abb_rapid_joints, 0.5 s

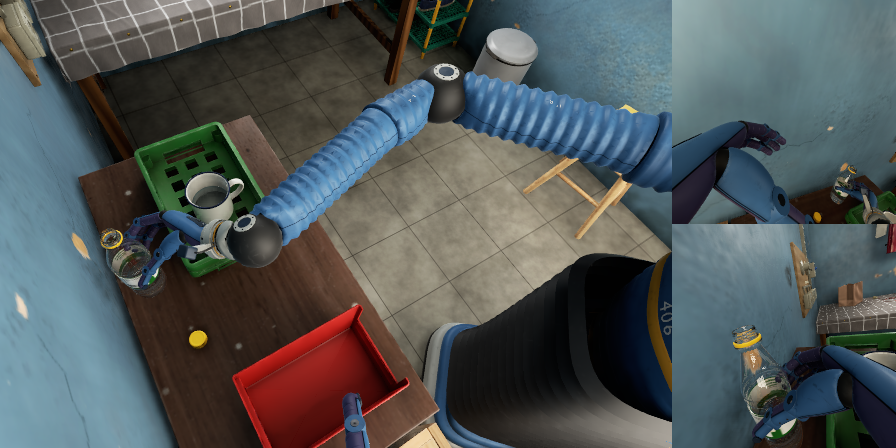R joints 91 15 -88 78 -159 65 -34, 1006 123 903, 62 56 -55, 69 -73 3, 59, tips 14 3 145, 23 78 143, 6 77 142, -10 73 137. L joints 73 61 -23 127 56 -91 107, 665 337 1216, 58 -57 -58, -72 -70 -3, 116, tips 15 27 139, 23 -111 142, 6 -111 142, -11 -111 137. Torso joints 242. Camera 651 333 1595, 5 -49 -87, -97 -24 8
T_ROB_R: MoveAbsJ [91.5,14.9,-87.5,78.3,-159.5,64.7,-34.3], vmax, fine, tool0;
T_ROB_R: g_MoveTo 59.4;
T_ROB_R: Set_thumb [14.5,3.5,145.3];
T_ROB_R: Set_index [23.2,78.3,142.5];
T_ROB_R: Set_middle [5.8,77.5,142.3];
T_ROB_R: Set_ring [-10.4,72.8,137.3];
T_ROB_L: MoveAbsJ [73.5,61.3,-23.1,127.4,56.2,-90.7,107.2], vmax, fine, tool0;
T_ROB_L: g_MoveTo 116.2;
T_ROB_L: Set_thumb [15.1,26.8,138.8];
T_ROB_L: Set_index [23.1,-110.9,142.2];
T_ROB_L: Set_middle [6.0,-110.8,142.1];
T_ROB_L: Set_ring [-10.5,-111.5,137.5];
Set_torso [242.2];

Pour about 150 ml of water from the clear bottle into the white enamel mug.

T_ROB_R: g_MoveTo 63.5;
T_ROB_R: Set_thumb [14.2,0.6,144.2];
T_ROB_R: Set_index [23.2,80.8,142.4];
T_ROB_R: Set_middle [5.8,78.6,142.3];
T_ROB_R: Set_ring [-10.5,75.1,137.5];
